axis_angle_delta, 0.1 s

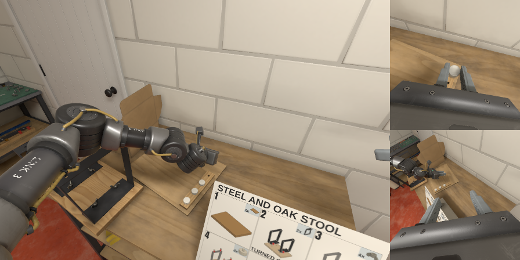R 482 -318 471, 58 58 -57, 71 -70 0, 70. L 707 60 183, 79 -21 -57, -25 -97 0, 25. Base. Camera 136 15 725, 78 14 -60, 18 -98 0

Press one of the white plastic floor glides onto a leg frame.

right position: 0.0 0.0 0.0
left position: -0.1 0.1 5.7; rotation: 0.23 0.03 0.97 0.2; gripper: 0.0
base: 0.0 0.0 0.0
